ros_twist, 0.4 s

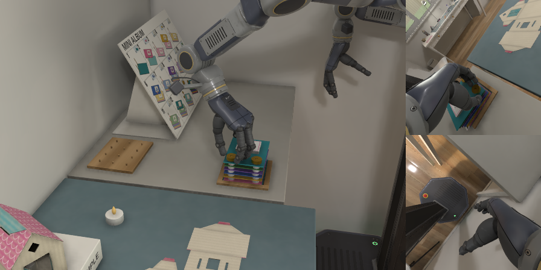R 103 -169 878, -65 4 -76, 76 7 -64, 96, tips 15 -12 123, 21 106 124, 4 106 125, -13 107 122, -28 104 102. L 401 334 871, -2 1 -100, 88 -47 -2, 30, tips 16 -24 124, 24 -70 126, 6 -69 125, -10 -40 63, -22 -40 56. Base. Camera 273 1249 1401, 19 -87 -46, -98 -21 0

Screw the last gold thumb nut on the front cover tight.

right_twist: {linear: {x: 0.000, y: -0.001, z: 0.000}, angular: {x: 0.00, y: 0.00, z: 0.00}}
right_gripper: {position: 0.096}
right_thumb: {thumb_x: 0.000, thumb_y: 0.000, thumb_z: 0.000}
right_index: {index_x: 0.000, index_y: 0.000, index_z: 0.000}
right_middle: {middle_x: 0.000, middle_y: 0.000, middle_z: 0.000}
right_ring: {ring_x: 0.000, ring_y: 0.000, ring_z: 0.000}
right_little: {little_x: 0.000, little_y: 0.000, little_z: 0.000}
left_twist: {linear: {x: 0.000, y: 0.003, z: 0.005}, angular: {x: 0.00, y: 0.00, z: 1.36}}
left_gripper: {position: 0.030}
left_thumb: {thumb_x: 0.000, thumb_y: 0.000, thumb_z: 0.000}
left_index: {index_x: 0.000, index_y: 0.000, index_z: 0.000}
left_middle: {middle_x: 0.000, middle_y: 0.000, middle_z: 0.000}
left_ring: {ring_x: 0.000, ring_y: 0.002, ring_z: 0.005}
left_little: {little_x: 0.001, little_y: 0.002, little_z: 0.004}
cmd_vel: {linear: {x: 0.000, y: 0.000}, angular: {z: 0.000}}
